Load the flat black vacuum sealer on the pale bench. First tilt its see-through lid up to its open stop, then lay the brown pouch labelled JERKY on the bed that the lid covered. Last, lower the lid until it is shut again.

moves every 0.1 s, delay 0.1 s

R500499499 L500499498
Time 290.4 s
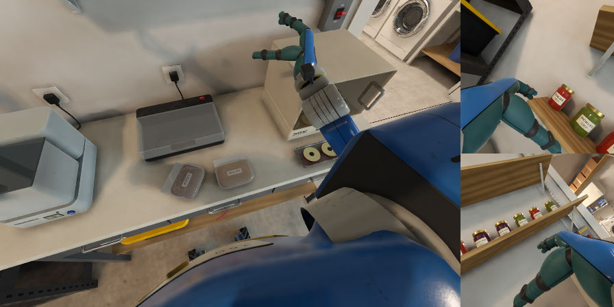C559 R525558369421504561556464574096t515488623i521606624m504606625e600612273 L400511340520514597598506479096t515512623i521394624m504394625e378572255

Lt500502499i500498499
Lt500508497i500491496m500495498
Lt499515492i500485491m500486492
Lt500519487i500478485m500484489
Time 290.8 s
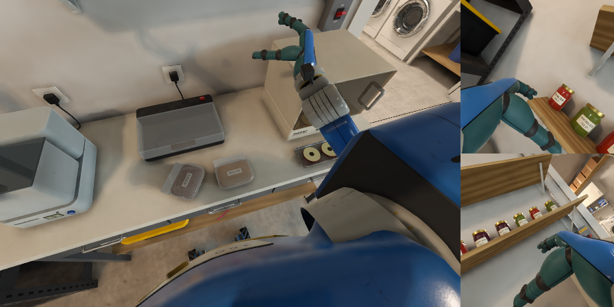C559 R525558369421504561556464574096t515488623i521606624m504606625e600612273 L400511340520514597598506479096t515517621i521391623m504391624e378572255

Lt501516487m500485488
Lt502510491i500490491
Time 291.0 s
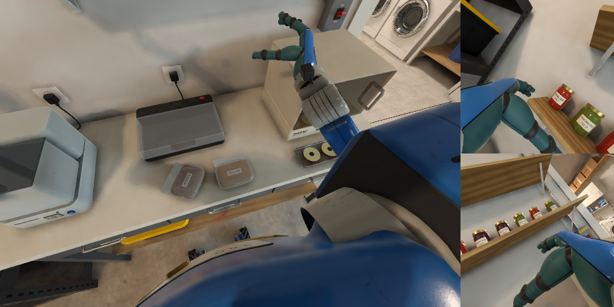C559 R525558369421504561556464574096t515488623i521606624m504606625e600612273 L400511340520514597598506479096t515527616i521381617m504382618e378572255

Lt499504495i500496495m500492493
Lm500495496
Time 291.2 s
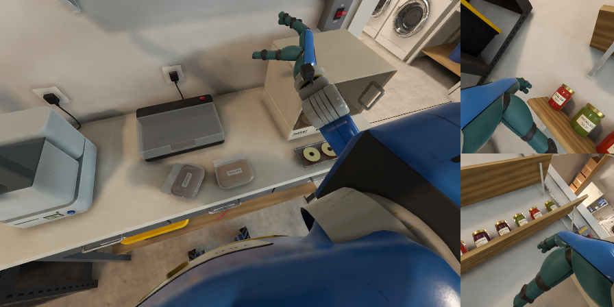C559 R525558369421504561556464574096t515488623i521606624m504606625e600612273 L400511340520514597598506479096t516535608i521372609m504375612e378572255

Rt500501500i500499500m500499500 Lt499501499i500499499
R498501498501500499500 L501499499
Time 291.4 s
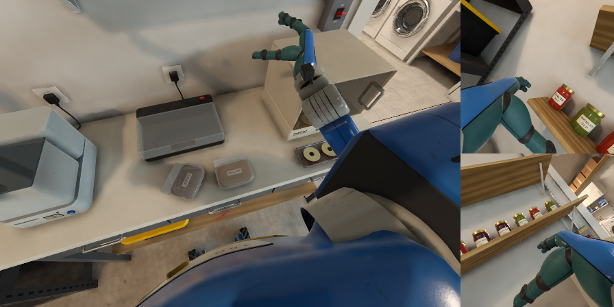C559 R525558369421504561556464574096t515488623i521606624m504606625e600612273 L400511340520514597598506479096t515536607i521371607m504371609e378572255

R495506499501500498500i500497501 L501500499500501501500t501500500
R488517501502500495500t500502501i500498501m500497500 L502502499500503503500
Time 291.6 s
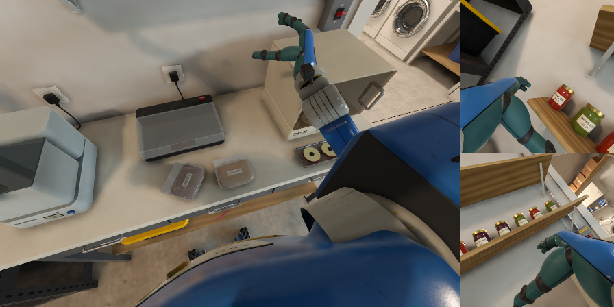C559 R525559368421504561556463574096t515489623i521604624m504606625e599613273 L401511340520514597598506479096t515536606i521370607m504370608e378573255

R480529503503500491500t500503501i500498501m500499500 L502505498500505506500i500501501m500500501
R473539502504500487500t500505501i500496500m500495500e482514493 L502508498499506508500
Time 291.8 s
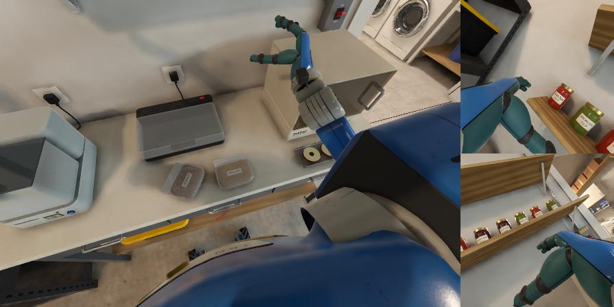C559 R522563369421506562554460574096t515490624i521603625m504604625e595615271 L401512340522515596597509477096t516536606i521370607m504370608e377574253

R469544501504501486500t500506501i500498500m500499500e479515492 L502510499499507509500t499499501m500501501
R467546499504501485500t500515503i500493502m500495501e476515490 L504512499499508510500t499498502i500501501
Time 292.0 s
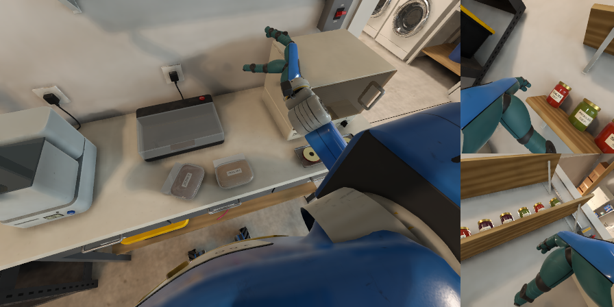C559 R518569370422510562552455573095t515492624i521601626m504603625e594616270 L401513340524516596596513474096t516536606i521371608m504370609e377574252

R466546496504501484500t500505500i500495500m500494500 L505513498499509511500t500499501m500501501
R466546492503501483500i500496500m500490500 L505514498499509512500t500499501i500501501m500502501
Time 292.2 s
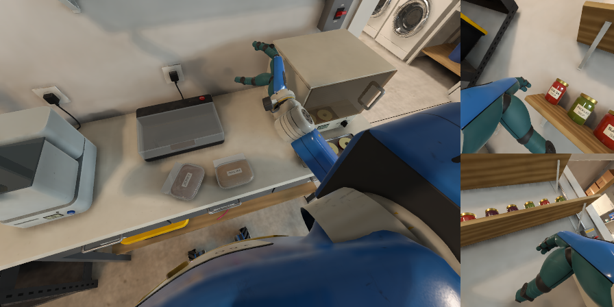C559 R510581370425518563546446570084t515500626i521598626m504600626e586621267 L403517340529520594592520467096t515535607i521372608m504371609e376577246

R466547488502502482500t500498498i500494498m500495499 L505514498499509512500
R466546485502502481500t500501500i500500499m500499500e475511484 L506515498499509512500t500499501i500502501
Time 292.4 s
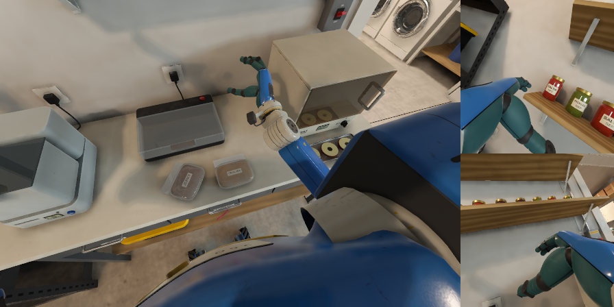C559 R503591369428525564540439569079t515500625i521594626m504594625e581624263 L404520340533523592588528461096t515535608i521372609m504372610e375579242

R467545483502503482500t500513501i500493501m500496500e475510482 L507515497499509512500i500501501m500501501
R467544481503503482500t500505500i500495500m500495500e473509480 L507516497499509512500t500499501i500501501
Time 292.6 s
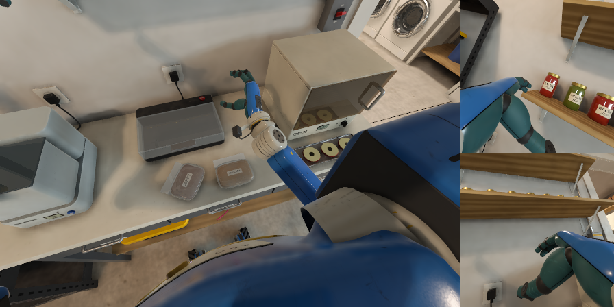C559 R498598367432532566535435568077t515500625i521592625m504594625e578625262 L405522340536526590584533457096t515534608i521373609m504372610e375579240

R467544479503503482500t500508499m500494500e474507481 L507515497499509512500t500496503i500503502m500501501
R467544477503502482500t500506499i500492499m500489500e481504487 L507516497499509512500t500498501i500501500
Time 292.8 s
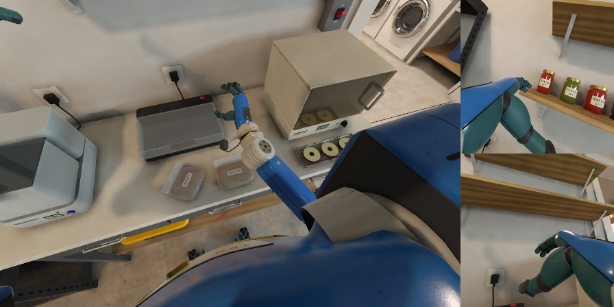C559 R492608363438538568528430565067t515508625i521588626m504591625e572627257 L406526340539530587578539452096t515534609i521373610m504373611e374580236

R468544476503502482500t500504500i500497500m500496500e490502499 L508516497500509512500t500500501i500500501m500501501
R469544476503503482500t500515498i500489499m500492499e497501510 L509517498500509512500t500499500i500500501
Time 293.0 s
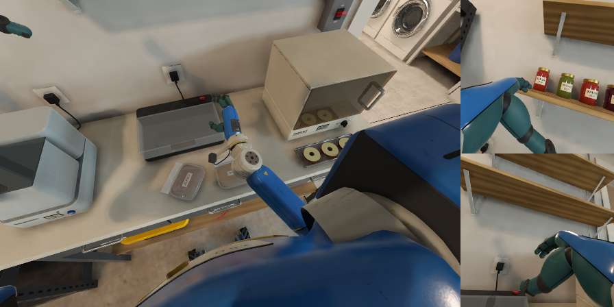C559 R484619358446546570518424563057t515512624i521583625m504584625e567628254 L408530339542534584570547446096t515532610i521375611m504373611e373580230

R470543475503503482500t500503500i500495500m500495500e494502513 L510517498500509512500t500496503i500503502m500501501
R470544474503503482500t500503500i500495500e490502514 L510518497500508512500t500501500i500500499
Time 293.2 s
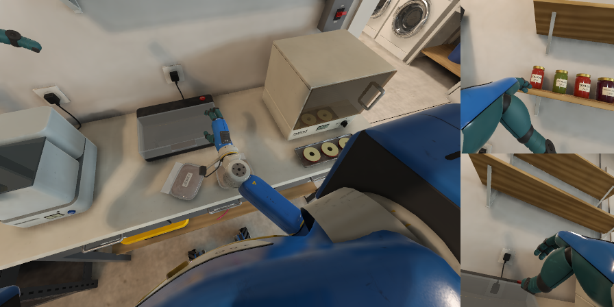C559 R478628354453550573510421561047t515518624i521579625m504581625e567629257 L409534339544538582562552442096t515532610i521375611m504374612e372580226

R470544473504503482500i500498500m500496500e485502515 L510518496500508512500i500499499
R471541474504502483500t500507499i500495499m500498499e483502519 L509515496500508511500m500499500
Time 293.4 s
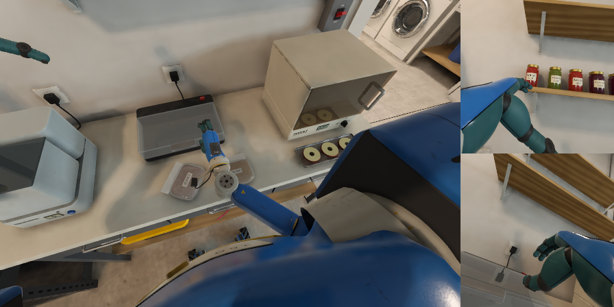C559 R473635350459553574503420560045t515518624i521577625m504579625e565629258 L411537338545541580557556440096t515530612i521376612m504374612e372579224

R474538475503502484500t501516497i500490498m500496499e479502512 L508513496500507509500t500501499
R480530480502502487500t500503500i500498500m500499500 L507510497500505506500
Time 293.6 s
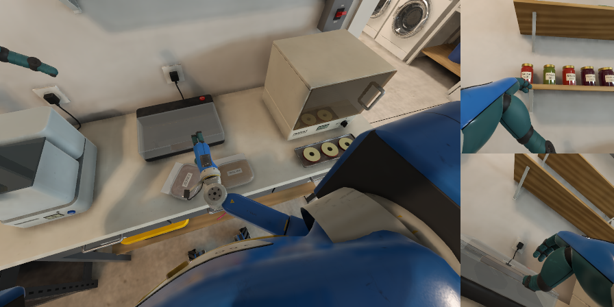C559 R467644344467555577495418557042t515519624i521575625m504577625e562629262 L412541338546544577549560437096t515532611i521374611m504374612e371578221

R486521485501501491500t499494501i500503501m500499501 L506506498501503504500
R493510492501500495500
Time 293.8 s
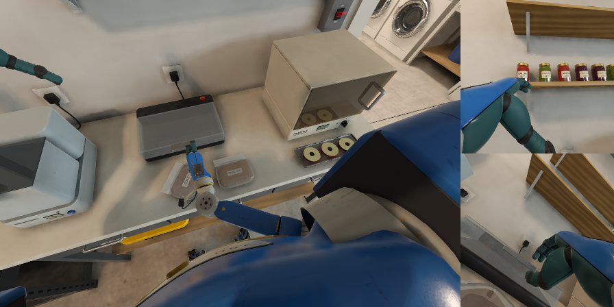C559 R463652340475557579486418555032t516526623i521571624m504575625e556630262 L414544337546546575543563435096t515533610i521374611m504373612e371577218

R498504496500500498500 L504499499500501501500
Rt500498500 L503498499
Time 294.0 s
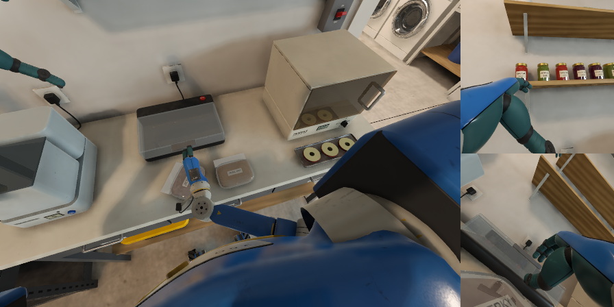C559 R461654339477557579484418555039t515520624i521574625m504575625e556630263 L414544337546546575542564435096t515533610i521374611m504373612e371577218

hold
hold
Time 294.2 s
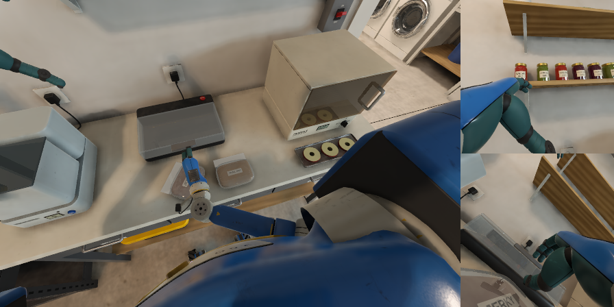C559 R461654338477557579484418555041t515519624i521574625m504575625e555630262 L414544337547547575541564435096t515533610i521374611m504373612e371576218

hold
hold
R502498500 L503498499
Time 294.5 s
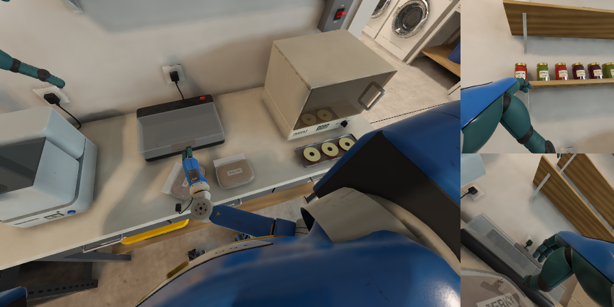C559 R461654338477557579484418555041t515519624i521575625m504575625e555630262 L414544337547547575541564435096t515533610i521374611m504373612e371576218

L503497499
R503498499
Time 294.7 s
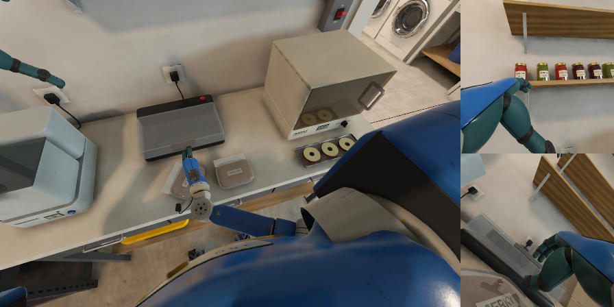C559 R461654339477557579484418555041t515519624i521575625m504575625e555630262 L414544337547547575541564435096t515533610i521374611m504373612e371576218

R502498499
hold
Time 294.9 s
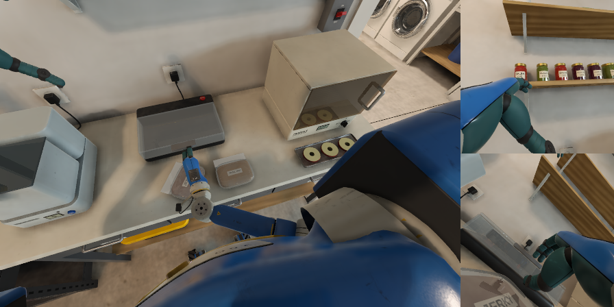C559 R461654338477557579484418555041t515519624i521575625m504575625e556630262 L414544337547547575541564435096t515533610i521374611m504373612e371576218

hold
R497496503 L502499499
R492493508500501500500
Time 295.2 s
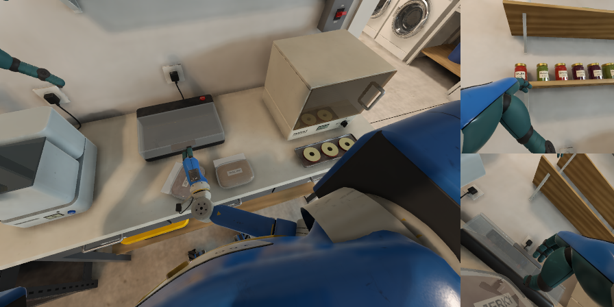C559 R461654339477557579484418555041t515519624i521575625m504575625e555630262 L414544337547547575541564435096t515533610i521374611m504373612e371576218

R488492517t501505500i500498500m500498500
R488493524i500496500m500495500
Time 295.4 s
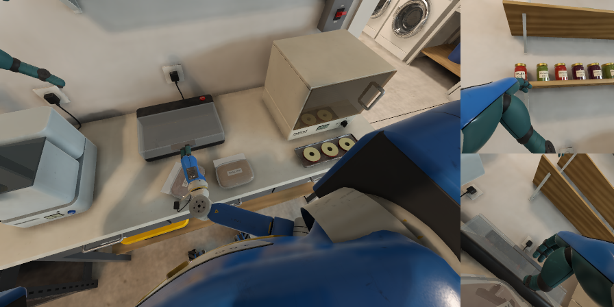C559 R458652342478557579484418555040t515519624i521574625m504575625e552630264 L414544337547547575541564435096t515533610i521374611m504373612e371576218

R491495526i500496500
R494497520t500503500m500499500
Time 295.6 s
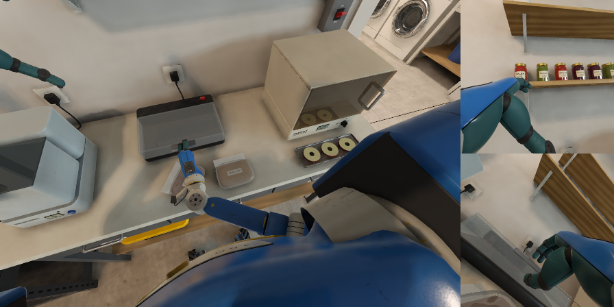C559 R457651346478557579484418555034t515522624i521572625m504572625e551630266 L414544337547547575541564435096t515533610i521374611m504373612e371576218

R497498514t500503500i500496500m500496500
R499499508t500504500i500496500m500495500
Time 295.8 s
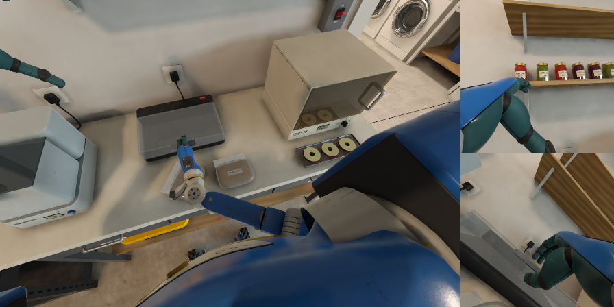C559 R455651350478557579484418555031t515524624i521570625m504570625e548629269 L414544337547547575541564435096t515533610i521374611m504373612e371576218

Rt500504500i500496500m500495500
Rt500504500i500496500m500495500
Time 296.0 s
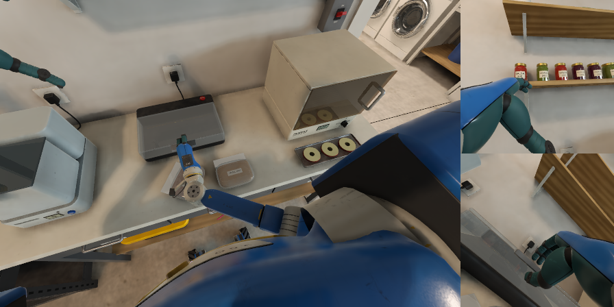C559 R455651351478557579484418555025t515527624i521567625m504566625e547629270 L414544337547547575541564435096t515533610i521374611m504373612e371576218

Rt500504500i500496500m500495500 L503500500501500502500
Rt500504500i500495500m500495500 L504503501503501504500m500501500
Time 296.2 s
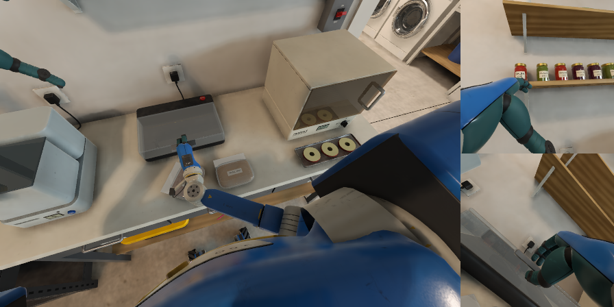C559 R455651351478557579484418555020t516529624i521564625m504564626e547629270 L414544337546547575541564435096t515533610i521374611m504373612e371576218

Rt500504500i500495500m500499500 L507509502505502508500t500499501i500501501
R502498500t499499500i500495500 L509514502507503512500i501500500
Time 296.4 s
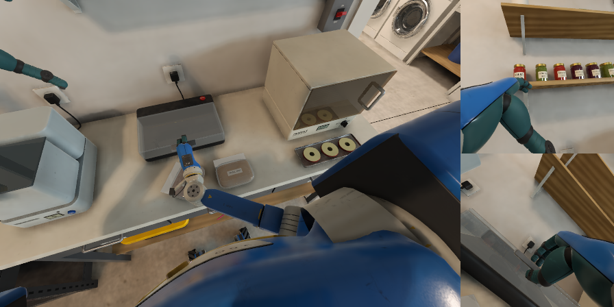C559 R455651351478557579484418555018t516530624i521563625m504563626e547629270 L415545337546547576538567436096t515533610i521374611m504374612e371577218

R501493501499500500500t500504499i500498499m500497499e502500505 L511518503509505515500t500497502i500502501m500502501
R501484501498501500500t500509497i500495498m500495498e505499511 L511520503510506516500t500498502i500502502m500502502
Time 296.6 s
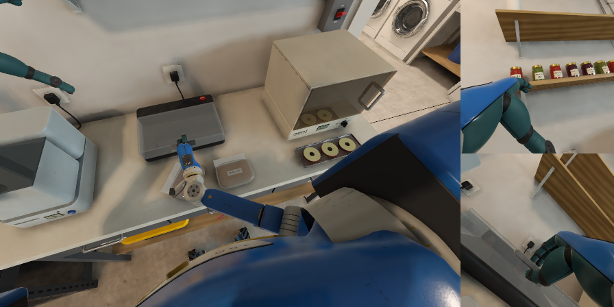C559 R455651351478558579484418556018t515529625i521561626m504562626e548629271 L417549338543547577528575440096t515532611i522375611m504375612e372580217

R501469503496501499500t501515495i500494497m500495498e508497521 L511521503510506516500t500499501i500501501m500501500
R500455506493500498500t501514496i500495498e508493531 L511521502509507517500t500496503i500503502m500501501
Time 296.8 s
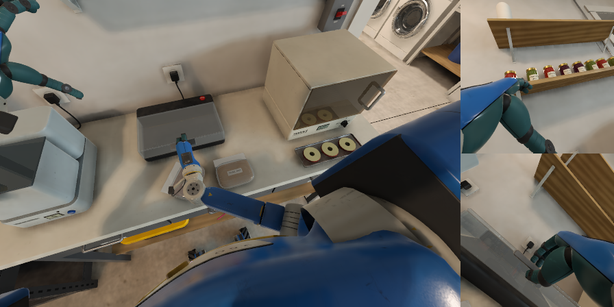C559 R455648351479559578484419557015t515530624i521560625m504561625e549629272 L418552339541546579520580443096t515530612i521376612m504376613e373581217

R498447512491500497500m500496499e505488543 L511522501509508517500t500500499i500501500
R497444517490500497500i499495499e498484550 L511522500508508517500t500498501i500503502m500501501
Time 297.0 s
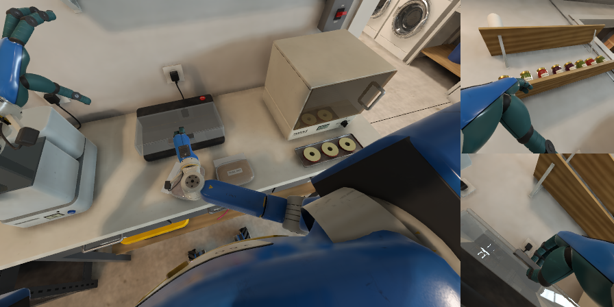C559 R455636354480565574483424562011t516534623i521559624m504560625e551627282 L421558339540546580504586449096t515529613i521378613m504376614e373580216

R495444523490500497500e489483546 L510524500508508516500t499500500i500501501m500502502
R493446529490500497500m500496499e481483538 L509524499507509516500t500501500i499500500m500501500
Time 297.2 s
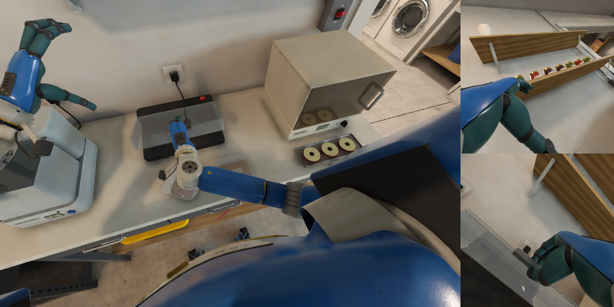C559 R454628356481569570481427566010t516534623i521559624m504559625e551625287 L422562339539546580495588453096t515529613i521379614m504377614e372580215

R492450534490500497500i500495498e477478541 L509525496506509517500t500497502i500502501m500502501
R491454538490500498500m500496498e477471547 L509525495506509517500t500499501i500499500m500499500
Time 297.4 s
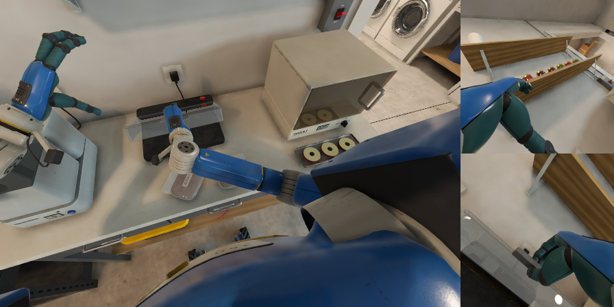C559 R452617363482575564479434572009t516535623i520558624m504559625e545620299 L424568339538546580479589459096t515528614i521379614m504378615e371577215

R490457544490500498500e475467546 L511527494505510517500t500498501i500501501m500501501
R489462548490501498500e472467538 L511529495505511517500i500502502m500503503
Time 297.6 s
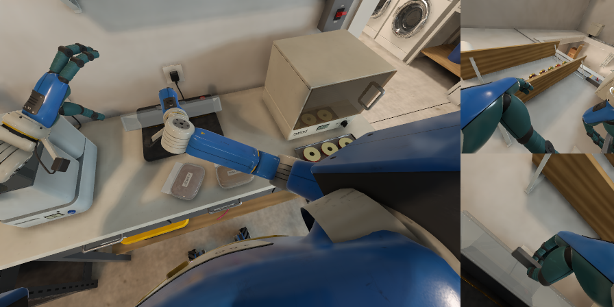C559 R449609371484579558478439576008t516535623i521558624m504558625e541613308 L425574338538547580466587465096t515527615i521379614m504378615e370574215

R488468551490501497500t500509498e470466533 L513531493504511517500t500499500i500501500m500501500
R488475552490500497500e474462533 L515531493503510517500t500495502i500503501m500502500
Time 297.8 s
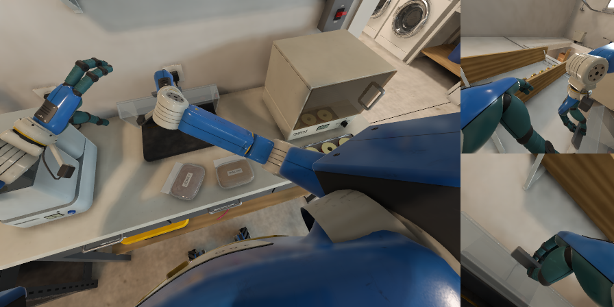C559 R447604378485583554478444580008t516535623i521558624m504558625e538610311 L427579337538549579456585469096t515527615i521380615m504380616e370573215

R489481550491500498500e477461530 L518531493501510517500t500500499i500501500m500501500
R491487545493500498500m500495498e480465523 L519532493501510517500t500497502i500503502m500502502
